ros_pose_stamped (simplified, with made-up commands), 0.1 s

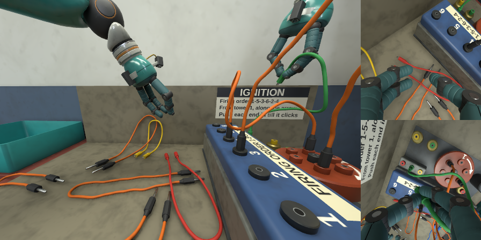R 516 -304 1124, 8 14 -99, -92 -38 -12, 0, tips 0 -7 143, 12 6 147, -12 12 148. L 544 10 1020, 18 -50 -85, -79 -58 17, 25, tips 0 21 146, 12 -20 147, -12 -20 146. Base. Head -4 13. Camera 201 -7 1073, 97 -7 -23, -7 -100 0
right_pose: {position: {x: 0.5161, y: -0.3041, z: 1.1243}, orientation: {x: -0.830, y: 0.552, z: 0.006, w: 0.079}}
right_gripper: {position: 0.0000}
right_thumb: {thumb_x: 0.0000, thumb_y: -0.0073, thumb_z: 0.1431}
right_index: {index_x: 0.0115, index_y: 0.0058, index_z: 0.1466}
right_middle: {middle_x: -0.0115, middle_y: 0.0119, middle_z: 0.1484}
left_pose: {position: {x: 0.5441, y: 0.0105, z: 1.0204}, orientation: {x: 0.868, y: -0.414, z: 0.195, w: 0.193}}
left_gripper: {position: 0.0247}
left_thumb: {thumb_x: 0.0000, thumb_y: 0.0215, thumb_z: 0.1456}
left_index: {index_x: 0.0115, index_y: -0.0204, index_z: 0.1469}
left_middle: {middle_x: -0.0115, middle_y: -0.0202, middle_z: 0.1464}
base: {forward: 0.0000, left: 0.0000, turn_left: 0.000}
head: {pan: -0.075, tilt: 0.234}

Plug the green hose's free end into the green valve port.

right_pose: {position: {x: 0.5139, y: -0.3315, z: 1.1252}, orientation: {x: -0.725, y: 0.687, z: 0.013, w: 0.052}}
right_thumb: {thumb_x: 0.0000, thumb_y: 0.0124, thumb_z: 0.1315}
right_index: {index_x: 0.0115, index_y: -0.0123, index_z: 0.1368}
right_middle: {middle_x: -0.0115, middle_y: -0.0129, middle_z: 0.1361}
left_pose: {position: {x: 0.5536, y: 0.0318, z: 1.0023}, orientation: {x: 0.932, y: -0.326, z: 0.091, w: 0.129}}
left_thumb: {thumb_x: 0.0000, thumb_y: 0.0216, thumb_z: 0.1458}
left_index: {index_x: 0.0115, index_y: -0.0201, index_z: 0.1468}
left_middle: {middle_x: -0.0115, middle_y: -0.0209, middle_z: 0.1464}
base: {forward: 0.0000, left: -0.0001, turn_left: 0.000}
